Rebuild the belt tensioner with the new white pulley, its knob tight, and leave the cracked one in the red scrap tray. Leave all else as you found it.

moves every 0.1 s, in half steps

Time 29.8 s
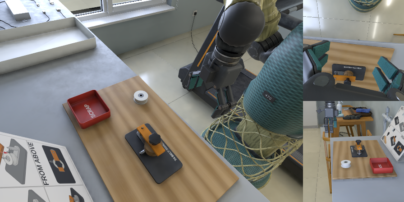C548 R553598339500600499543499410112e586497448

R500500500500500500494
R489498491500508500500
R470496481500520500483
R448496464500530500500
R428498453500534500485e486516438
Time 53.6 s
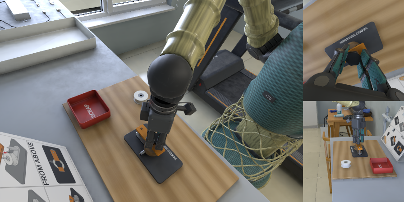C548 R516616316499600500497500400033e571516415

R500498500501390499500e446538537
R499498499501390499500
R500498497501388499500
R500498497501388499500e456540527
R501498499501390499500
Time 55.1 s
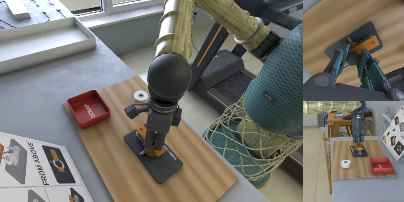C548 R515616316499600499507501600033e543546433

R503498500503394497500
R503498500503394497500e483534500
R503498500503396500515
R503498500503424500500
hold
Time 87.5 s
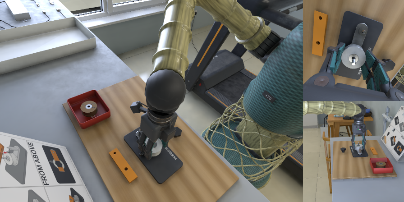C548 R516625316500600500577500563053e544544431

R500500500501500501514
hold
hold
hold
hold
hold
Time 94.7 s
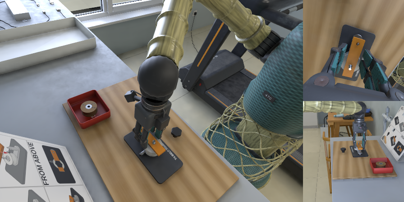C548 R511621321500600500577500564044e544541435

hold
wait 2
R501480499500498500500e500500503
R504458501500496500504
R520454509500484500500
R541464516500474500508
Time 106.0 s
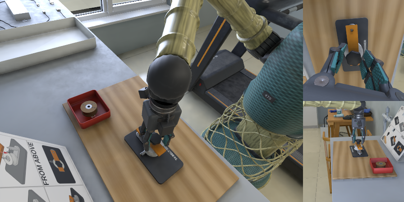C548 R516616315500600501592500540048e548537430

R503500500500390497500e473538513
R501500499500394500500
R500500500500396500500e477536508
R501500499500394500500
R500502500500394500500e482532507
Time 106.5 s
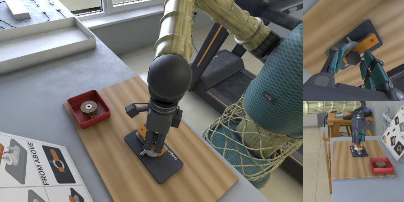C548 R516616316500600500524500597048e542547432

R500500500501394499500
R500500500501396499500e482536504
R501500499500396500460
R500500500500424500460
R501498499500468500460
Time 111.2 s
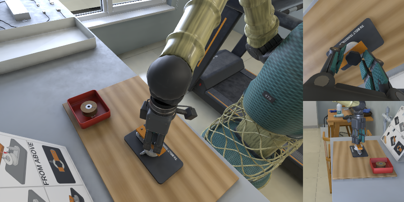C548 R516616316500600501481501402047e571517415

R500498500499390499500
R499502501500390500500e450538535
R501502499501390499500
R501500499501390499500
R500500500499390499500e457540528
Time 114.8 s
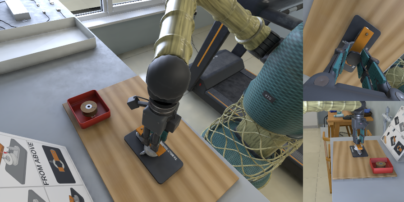C548 R516616316501600500567499574032e545543431

R501500499499610501500e524464490
R501500499500610503500
R501500499500610503500e530462485
R501500499500610503500
R501502499500610503500e534460480
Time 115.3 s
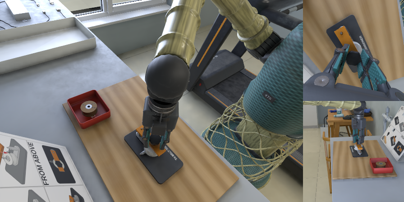C548 R516616316501600500598499480032e552533428

R501502499501610504500
R501502499503612503500e541458473
R500502500503612503500
R500502500503610503500e545462466
R500502500503610503500
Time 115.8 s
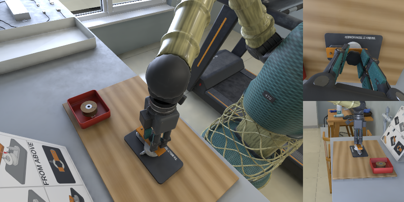C548 R516616316501600499532499405032e562522421

R500502500503610503500e551464461
R500502500501610501500
R500502500503610500500
R500502500503612500500e555474451
R500502500503612500500
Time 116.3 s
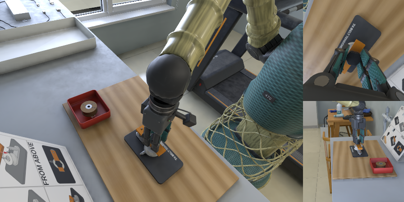C548 R516616315500600499442499418032e576513410

R500502500503610500500e555482448
R501502501503610500515
R501502501503580500500
hold
R500498500503476500500e484504513
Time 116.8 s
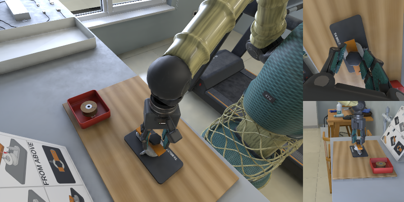C548 R516617316500600500400500493047e588510400

R500498500501424499500
R499500501500396500500
R500500500500390500500e443520551
R501498499500390500500
R499500499500390497500
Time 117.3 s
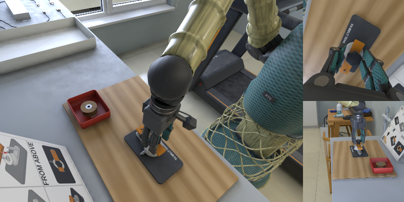C548 R516616316500600500443500418047e575514411

R500500500500388497500e443532542
R500502500500388500500
R500500500500390500500e450536538
R501500499501390499500
R500500500501390499500
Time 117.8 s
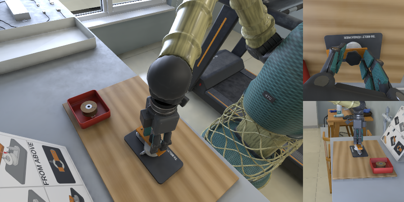C548 R516616316500600500543500410047e561523421

R500500500499390499500e457538528
R501500499499390499500e456542529
R500502500501390499500
R501502499501390499500e465542518
R501498499500390500500
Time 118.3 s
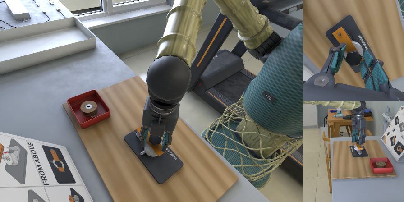C548 R516617316500600500598500481047e551534428

R499500501500390500500e469540517
R500500500501390499500
R501502499501390499500e474540511
R501500499500392500500
R501500501499394499500e477536511
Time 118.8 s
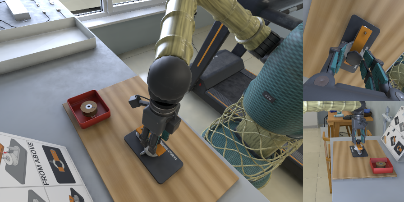C548 R516616315500600500566500575047e544544432

R501500499500396497500
R500502500501396499500e480534506
R501500499500394500500
R500500500500394500500e483532506
R500500500500396500500
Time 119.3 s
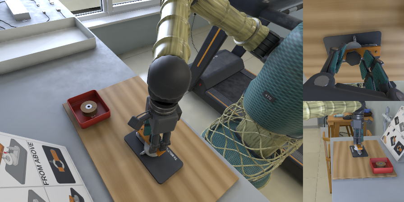C548 R516616316500600500473500596047e539553434

R501500499501410499460e487530501
R501498499500450500460
R500500500500488500460
R500500500500502500490
R500500500500502500490
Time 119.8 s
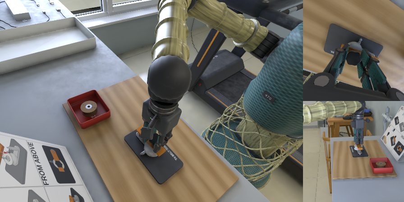C548 R516616315500600500429500571033e537556434

R500500500500500500490
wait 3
R500500500500544500500
R500500500500590500500e511476497
R500502500500606500500
R500502500500604500500e516470496
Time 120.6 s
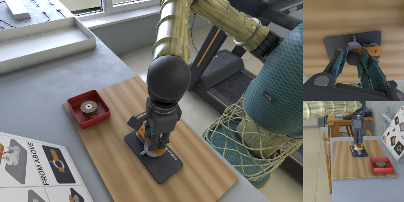C548 R516616315501600500484500599032e539552433

R500502500500604503500e516470496
R500502500500606503500
R500502500500606500500e520466492
R500502500501606501500e520468492
R500502500500606503500
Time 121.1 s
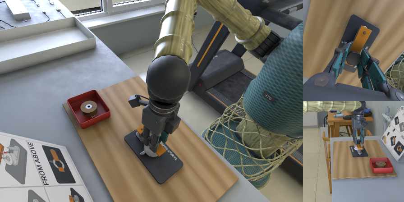C548 R516616316501600500574500567032e544543431

R500502500500608503500e524464490
R500502500500610503500
R500502500500612503500e530460485
R500502500501612501500
R500502500500610503500e534460480
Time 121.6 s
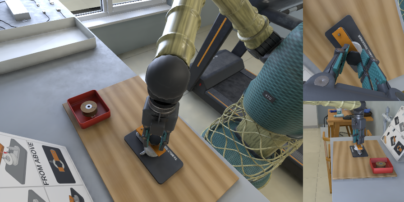C548 R516616316501600500598499480032e551533428

R500502500501610501500
R500502500501612501500e538460473
R500502500503612503500
R500502500501610501500e544462468
R500502500503610503500
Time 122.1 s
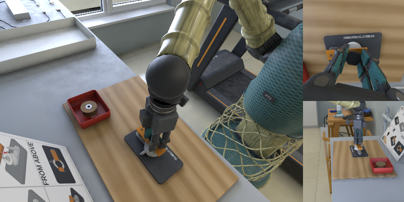C548 R516616315501600499532499405032e562523421

R500502500503610503500e548466461
R500502500501610501500
R500502500503610500500
R500502500503612500500e555472451
R500502500503612500500
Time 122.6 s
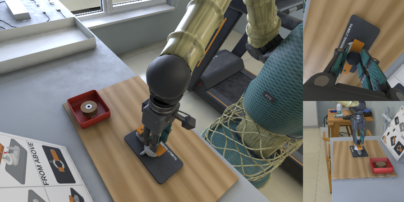C548 R516616315500600499434499425032e575514411

R500502500503610500500e555480448
R501502501503610500515
R501502501503580500500e540492461
hold
R500500500503476500500
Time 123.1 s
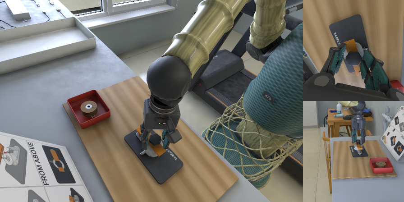C548 R516617316500600500400500490048e586510401

R500500500500428500500
R500500500500402500500e447514546
R499500501500394500500
R500498500501394499500
R501500499501394499500e446528542
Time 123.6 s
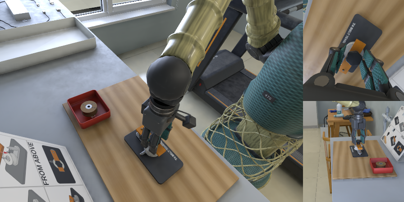C548 R516617315500600501448500415048e575514411

R501500499500394500500
R499500501499396499500
R501500499500396497500e450536535
R501500499501394499500
R500502500500394500500e456538529
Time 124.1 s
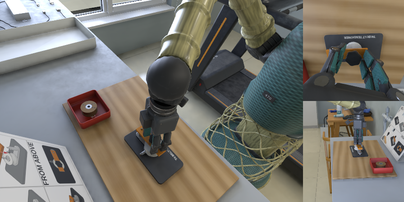C548 R516617316500600500544500410048e562523421

R500500500500394500500
R500500500501396499500e462540524
R500500500501396499500
R500500500500394500500e466540520
R501500499500394500500
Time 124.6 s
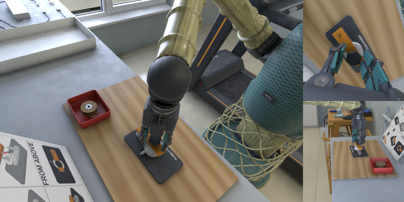C548 R516617316500600500599500488048e552533428

R501500499501396499500e470538515
R500500500501396499500
R500502500500394497500e473538513
R501500499500394497500
R500500500500394500500e477536511
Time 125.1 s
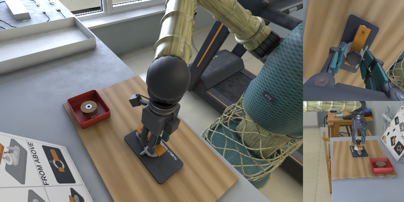C548 R516617315500600500564499577048e544543431

R500500500500394500500
R500500500500396500500e480534508
R501500499500396500500
R500500500501394499500e483532506
R500500500501394499460
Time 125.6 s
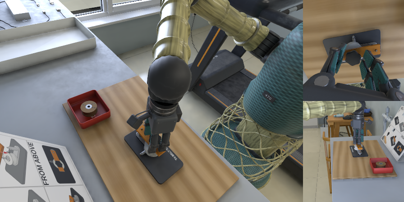C548 R516617316500600500470500595048e539552433

R501502499500424500460e489524503
R501500499500468500460
R501498501500496500467
hold
hold
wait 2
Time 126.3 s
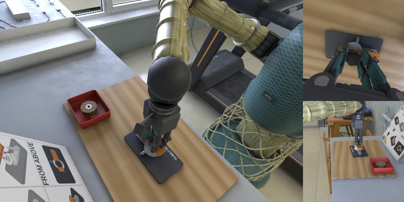C548 R516617315500600500448500586032e538555434

R503500500500546500500
R503500500500590500500e513474496
R503500500500608500500
R503500500499610501500e516470496
R503500500499608501500
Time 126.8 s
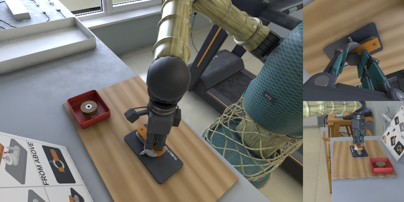C548 R516617316500600500519500598032e541549433

R501500499499608501500e518468493
R501500499499610501500
R501500499499610501500e523464492
R501500499500608503500
R501500499500608503500e527462487
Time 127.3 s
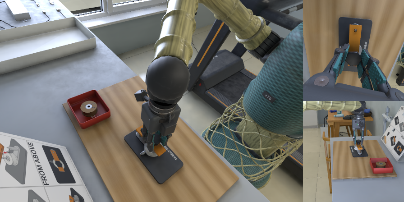C548 R516617316501600500589499545032e547540430

R501500499500608503500
R501500499500608503500e531460483
R500500497500608503500
R500500497501606504500e534460478
R499500499503606503500
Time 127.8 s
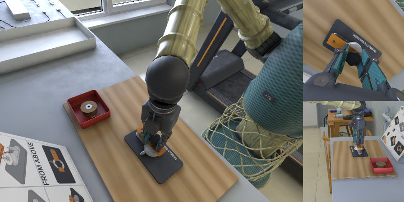C548 R516617316501600499580499440032e554530426

R499500499503608503500
R500500500503608503500e545462469
R500500500503606503500
R500502500503608503500e547464462
R500504500503608503500
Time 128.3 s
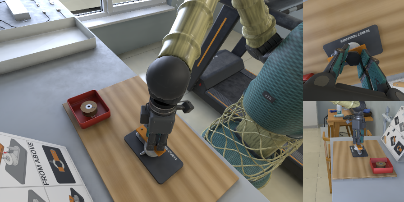C548 R516617315501600499501499400032e566520418

R499506501503608500500
R499508501503606500500e551474455
R499508501503598500500e547480456
R499508501503586500500e541486459
R500508503503568500500e534490466
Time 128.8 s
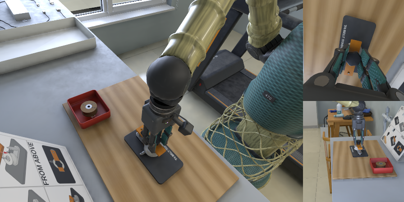C548 R516617315500600499414499448032e578513408

R500508503503550500500e524494473
R500508503503528500500
hold
R500508500
hold
R500500500500500500500
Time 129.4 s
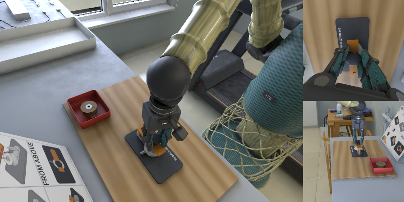C548 R516617316500600500405500469032e582512405

hold
hold
hold
R500500500500500500524
hold
hold
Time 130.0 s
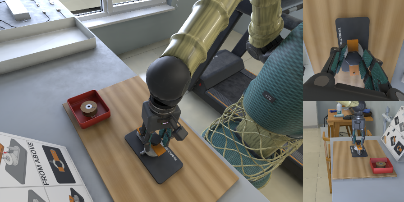C548 R516617316500600500405500469055e582511405

hold
hold
hold
R501480499500502500504
R501458499500502500511
R501430499
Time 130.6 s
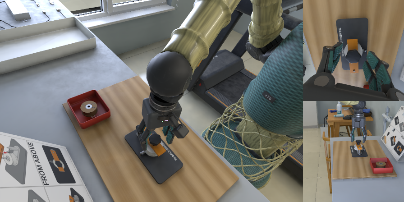C548 R516614315500600500405500469064e583510405

R500416500e517480514
R500426500500500500503e513484513
R500446500e510490507
R500474500e506496503
R500492500
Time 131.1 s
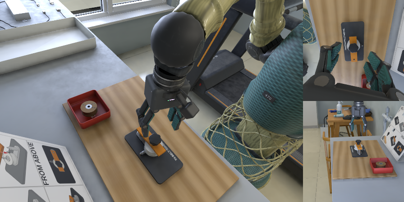C548 R516596315500600500405500469070e587506408

hold
hold
hold
hold
hold
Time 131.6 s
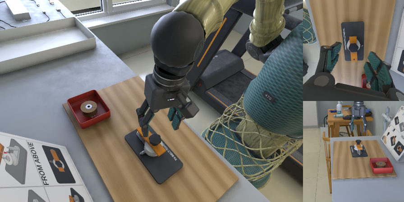C548 R516596315500600500405500469070e587506408

hold
hold
hold
hold
hold
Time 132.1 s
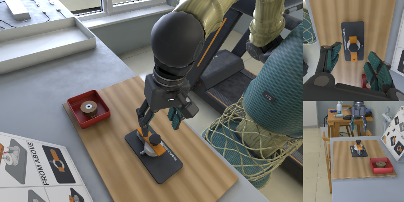C548 R516596315500600500405500469070e587506408

done
